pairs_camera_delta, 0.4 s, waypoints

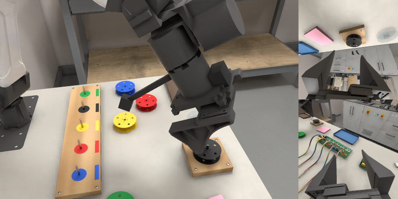R -10 324 66, 73 -11 67, 68 16 -72, 75. L 92 59 453, 54 75 38, 36 -62 70, 75. Camera 413, -3 -79 -61

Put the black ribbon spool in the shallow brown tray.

L: position x=+24 y=+20 z=+31 rotation rx=-2.1 ry=-2.4 rz=-1.2
